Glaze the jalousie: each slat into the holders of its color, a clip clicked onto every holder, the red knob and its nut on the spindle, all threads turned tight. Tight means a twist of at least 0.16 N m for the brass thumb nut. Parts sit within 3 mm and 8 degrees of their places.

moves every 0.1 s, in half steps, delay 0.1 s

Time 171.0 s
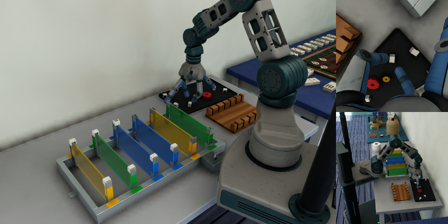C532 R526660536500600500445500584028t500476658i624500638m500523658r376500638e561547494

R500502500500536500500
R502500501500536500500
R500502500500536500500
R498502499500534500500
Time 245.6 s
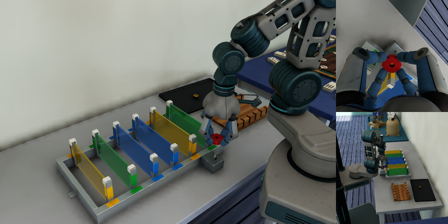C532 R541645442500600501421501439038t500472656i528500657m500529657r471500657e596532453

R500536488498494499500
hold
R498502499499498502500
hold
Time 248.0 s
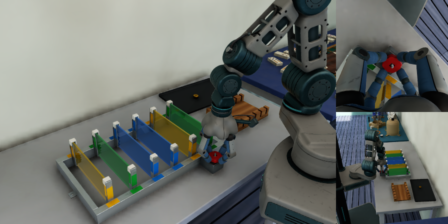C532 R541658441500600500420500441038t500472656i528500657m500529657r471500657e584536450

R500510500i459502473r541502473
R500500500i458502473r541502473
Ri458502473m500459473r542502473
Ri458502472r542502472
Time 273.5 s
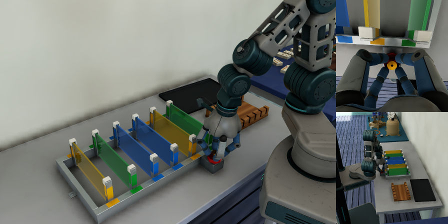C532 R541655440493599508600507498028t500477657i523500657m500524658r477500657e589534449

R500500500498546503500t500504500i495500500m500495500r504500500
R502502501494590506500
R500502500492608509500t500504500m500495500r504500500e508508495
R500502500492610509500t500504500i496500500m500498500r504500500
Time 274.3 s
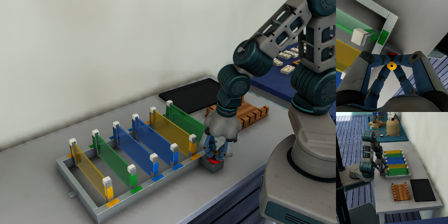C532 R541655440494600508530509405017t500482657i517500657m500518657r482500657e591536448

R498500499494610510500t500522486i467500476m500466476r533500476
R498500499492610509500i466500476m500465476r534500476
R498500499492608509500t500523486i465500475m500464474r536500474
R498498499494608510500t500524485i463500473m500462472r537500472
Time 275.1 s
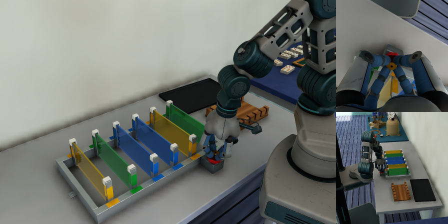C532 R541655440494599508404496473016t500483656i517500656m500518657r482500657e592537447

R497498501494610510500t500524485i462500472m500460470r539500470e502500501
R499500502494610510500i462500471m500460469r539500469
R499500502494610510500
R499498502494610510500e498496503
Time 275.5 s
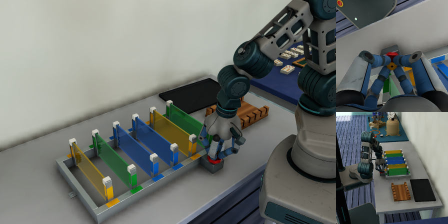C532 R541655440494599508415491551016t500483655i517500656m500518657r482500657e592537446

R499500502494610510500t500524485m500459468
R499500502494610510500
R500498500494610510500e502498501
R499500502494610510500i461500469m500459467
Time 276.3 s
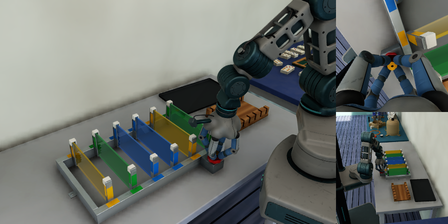C532 R541656440494600508556497583016t500483655i517500657m500518657r483500656e592538446

R500496500496564507500t500507497i488500494m500488494r511500494
R500492500t500499500i501500500m500501500r499500500
R500486500502488501500t500497500i503500500m500503500r497500500
R500482500504464498500t500501499i500500499m500500499r501500499
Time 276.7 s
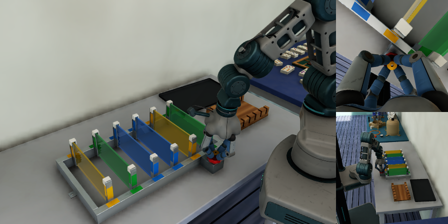C532 R541655440493600507583501556020t500481656i519500657m500520657r480500656e594538446

R500488500506432494500m500498499r502500499
R500496500507404493500t500501500i501500500m500499500r501500500
R500500500508392491500t500498501m500501500r499500501
R500500500508388491500t500497502i502500501m500502501
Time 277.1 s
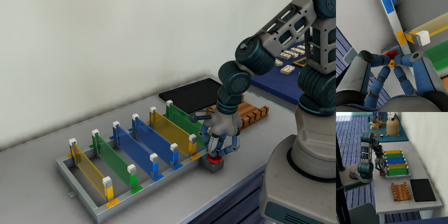C532 R541653440493599508541495591018t500482655i520500657m500519657r481500656e594536447

R500502500508388491500r498500502
R500500500508388491500
R502500501508388491500
R500500500508388491500t500499500
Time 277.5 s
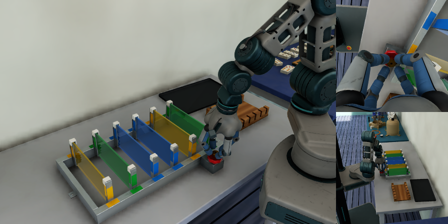C532 R541653440493599508461490591023t500479657i521500657m500521658r479500658e593535449

R500500500508388491500
R500500500508388491500e500500500
R500500500508388491500
R500500500508388491500
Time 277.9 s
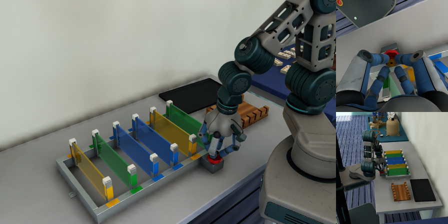C532 R541653440493599508406491532024t500478657i521500657m500521658r479500658e592534449

R498500499508388491500e501500498
R500500500508388491500
R503500499508388491500
R497500501508388491500e504502498
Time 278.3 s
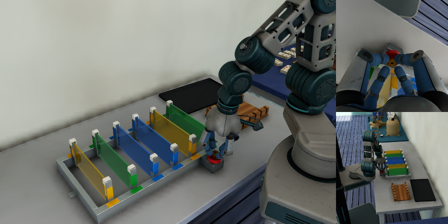C532 R541653440493599508412497452024t500478657i521500657m500521658r479500658e592534449

R499500502508388491500
R504498500508388491500
R498500499508388491500e500500500
R498502499508388491500t500498500i502500500m500502500r498500499
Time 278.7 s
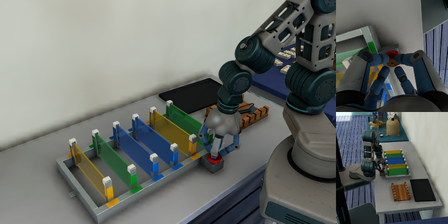C532 R541653440493599508476506403024t500478657i521500657m500521658r479500658e592534449

R503500499507388493500
R500500500507388493500t500499500e504500498
R497502501508388491500r499500500
R503502499508388491500
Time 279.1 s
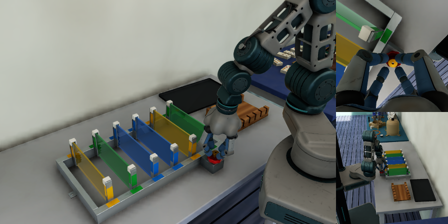C532 R541653440493599508555510417027t500477657i523500657m500523658r477500657e592534449

R498504499508388491500e499502497
R499506502507392493500
R503506502506418494500
R500510500505448496500
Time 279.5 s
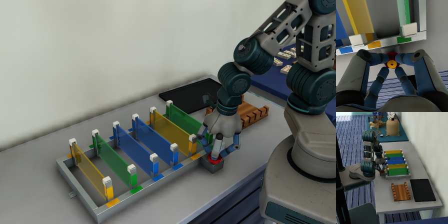C532 R541654440493599508598508481027t500477657i523500657m500523658r477500657e591535449

R498508499501476498500
R500502500500492500500
hold
R500500500
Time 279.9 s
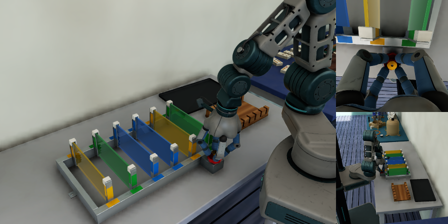C532 R541655440493599508600507498027t500477657i523500657m500523658r477500657e589535449

R501500498500508500500t500504500i495500500m500495500r504500500
R500500500498546503500
R500502500493586507500t500504500i495500500m500495500r504500500
R500502500492606509500i499500500m500499500r505500500
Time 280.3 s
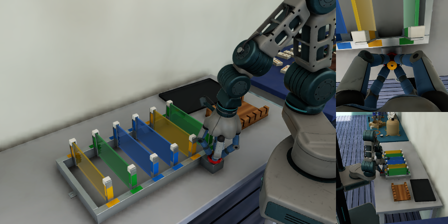C532 R541655440494599508597508476021t500480657i520500658m500520658r479500657e589535449

R498504499492610509500t500510495i483500492m500483492r516500492e507508493
R498504499493610507500t500521488i469500480m500469480r531500480
R500502500492610509500t500525484i463500472m500463473r536500473
R497502501492610509500t500523486i465500475m500466476r533500476
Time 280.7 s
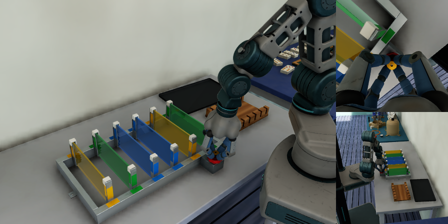C532 R541655440494599508549510413016t500482657i517500657m500517657r482500657e591536448

R498500499494610510500t500522486i467500476m500467477
R498500499494610510500i466500476m500466476r534500475
R497500501492610509500t500523486
R497500501492610509500t500523485i465500474m500464474r536500473
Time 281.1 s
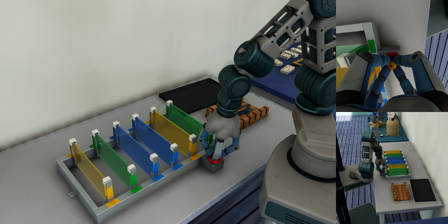C532 R541655440493599508471506405016t500482656i517500656m500517657r482500657e592536447

R497500501492610509500t500524485i464500473m500463473r537500472
R497500501494610510500
R497500501494610510500t500525485i462500472m500461471r539500470e500500500
R499500502494610510500t500525484i462500471m500461470r539500469
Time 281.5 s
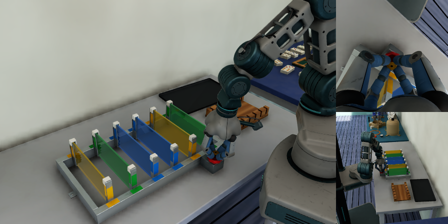C532 R541655440493599508411498455016t500483656i517500656m500517657r482500657e593537446

R499500502492610509500
R499500502494610510500e497498501
R499500502494610510500
R499500502494610510500i461500470m500459468r540500468
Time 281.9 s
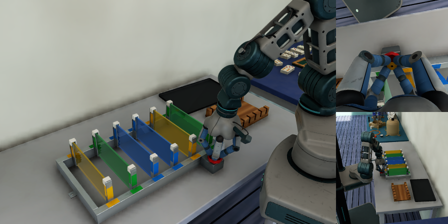C532 R541656440494599508406491533015t500483655i517500656m500518657r482500657e592537447

R500500500494610510500e500498500
R500500500492610509500m500459467r540500467
R499500502492610509500i460500469
R500500500494610510500e500500500
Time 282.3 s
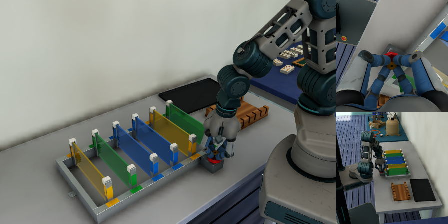C532 R541656440494600508460491591015t500483655i517500657m500518657r483500656e592537447

R500500500495610508500
R499500502493608507500i459500467m500458466e499498502
R500500500494610510500
R500500500494610510500
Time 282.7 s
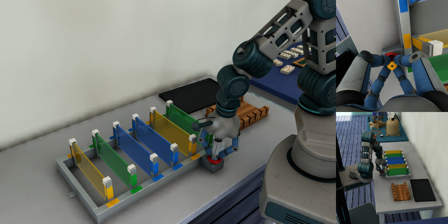C532 R541656440494600508538495592015t500483655i517500657m500518657r483500656e592537447

R500498500494602510500t500520489i467500477m500466476r532500478
R500496500496564507500t500507497i488500494m500487494r512500494
R500492500t500499500i501500500m500501500r499500500
R498488499503490499500t500497500i503500500m500503500r497500500
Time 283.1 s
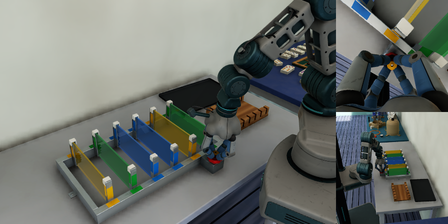C532 R541655440494600507583501556017t500482656i518500657m500518657r482500656e593538446

R498484499504466498500t500501499i499500499m500500499r501500499
R500488500505432496500m500498499
R502496501507404493500t500503500
R500500500508390491500t500500501i502500500m500501500r499500501
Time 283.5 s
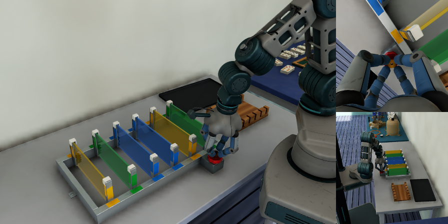C532 R541653440493599508559498581018t500482655i519500657m500519657r482500656e594536447

R498500499508388491500t500498502
R500500500508388491500t500497502i503500501m500502501r498500502
R502500501508388491500t500498501r498500501
R500500500508388491500t500498500m500501500
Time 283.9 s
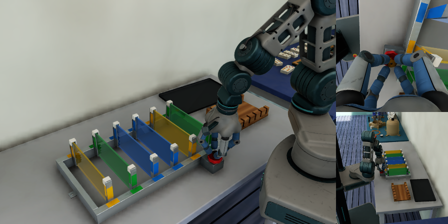C532 R541653440493599508481490598021t500480657i521500657m500520657r480500657e592535448

R500500500508388491500
R500502500508388491500t500499500
R500500500508388491500e500502500
R500500500508388491500
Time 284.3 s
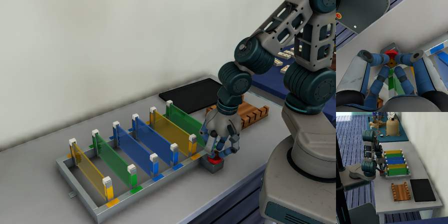C532 R541653440493599508415490551023t500479657i521500657m500521657r479500657e591534449

R502500501508388491500e503502499
R500500500508388491500
R500500500508388491500e502502497
R500500500508388491500
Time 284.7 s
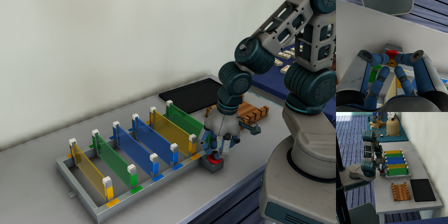C532 R541653440493599508404495471023t500479657i521500658m500521657r479500657e592534449

R502500501508388491500
R498500499508388491500e503502499
R498500499508388491500
R503498499508388491500
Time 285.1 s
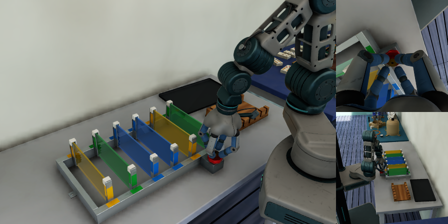C532 R541653440493599508456504410023t500479657i521500658m500521657r479500657e592535449

R497500501508388491500t500498500i502500500m500502500r498500500e501500498
R500502500508388491500
R503500499507388493500
R498500499507388493500e500500500
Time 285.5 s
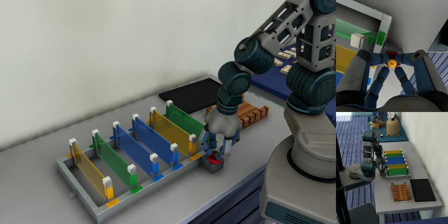C532 R541653440493599508536510407026t500477657i523500658m500522657r478500657e592535449

R499504502508388491500
R502504501508388491500e498502496
R500504500508392491500
R500508500506418494500
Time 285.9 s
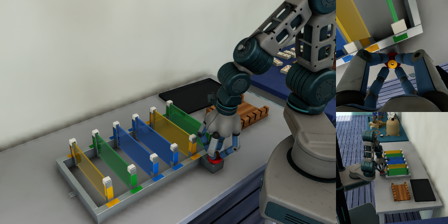C532 R541654440494599508593509464027t500477657i523500658m500523657r477500657e591535449

R500510500502448497500
R500508500501474498500
hold
hold
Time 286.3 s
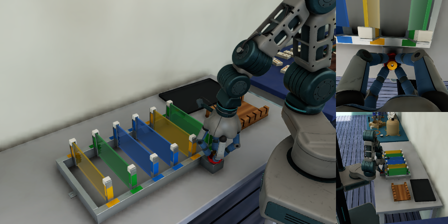C532 R541655440494600508600507498027t500477657i523500658m500522657r477500657e589535449

R500500500498546503500t500505500i495500500m500496501r505500500
R500500500494590506500
R500502500492608509500t500505500i495500500m500496500r505500500e509508494
R500504500492610509500t500501499i498500499m500499499r501500499
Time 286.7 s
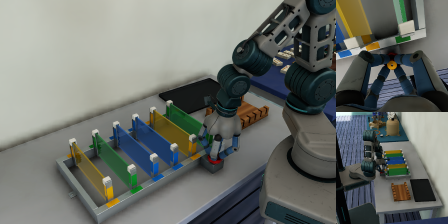C532 R541655440494600508590509457020t500480658i520500658m500520658r480500658e589535449

R500504500494610510500t500511494i483500491m500484491r517500491
R497504501493610507500t500521488i469500480m500470481r531500480
R498502499492610509500t500525484i464500474m500465475r537500473
R498500499492610509500t500526483i463500472m500463473r538500471e511508493
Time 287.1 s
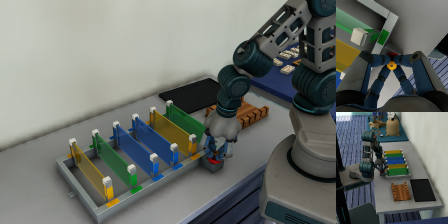C532 R541656440494600508531509405016t500482656i517500656m500517656r482500657e591536448

R498500499492610509500i463500472r539500471
R498500499494610510500t500526483i462500471m500461471r540500469
R498500499494610510500t500527482i461500470m500460469r541500467
R497500501492610509500i461500469r542500466e495496504
